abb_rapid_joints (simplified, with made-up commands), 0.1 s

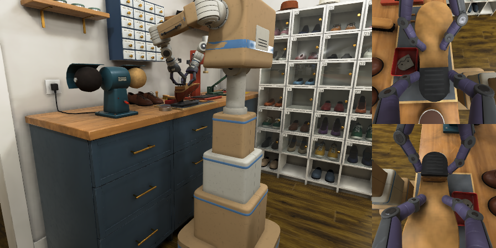R joints 76 41 -83 86 -60 17 136, 432 -157 1058, 1 62 -78, 100 -1 0, 27, tips 0 -22 146, 0 22 147. L joints 77 -2 -79 60 -63 1 146, 432 -89 1063, 0 -57 -82, -100 0 0, 47, tips 0 32 145, 0 -31 146. Torso joints 663. Base. Camera -494 1155 1135, 56 -80 -22, -82 -58 0
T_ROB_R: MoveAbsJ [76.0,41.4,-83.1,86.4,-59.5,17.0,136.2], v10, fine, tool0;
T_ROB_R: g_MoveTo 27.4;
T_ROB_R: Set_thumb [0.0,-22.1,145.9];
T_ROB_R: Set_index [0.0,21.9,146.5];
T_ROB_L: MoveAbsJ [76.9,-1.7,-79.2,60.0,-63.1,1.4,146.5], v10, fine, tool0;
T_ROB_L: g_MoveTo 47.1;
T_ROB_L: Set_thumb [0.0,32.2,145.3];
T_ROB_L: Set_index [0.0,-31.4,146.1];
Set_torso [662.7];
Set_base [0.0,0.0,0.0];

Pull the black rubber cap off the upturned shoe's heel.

T_ROB_R: MoveAbsJ [75.7,41.4,-83.3,86.6,-59.4,16.3,136.1], v40, fine, tool0;
T_ROB_R: g_MoveTo 31.8;
T_ROB_R: Set_thumb [0.0,-24.0,146.6];
T_ROB_R: Set_index [0.0,24.4,147.2];
T_ROB_L: MoveAbsJ [77.7,-1.4,-78.5,60.8,-64.0,1.4,147.3], v40, fine, tool0;
T_ROB_L: g_MoveTo 32.1;
T_ROB_L: Set_thumb [0.0,1.5,133.8];
T_ROB_L: Set_index [0.0,11.5,126.8];
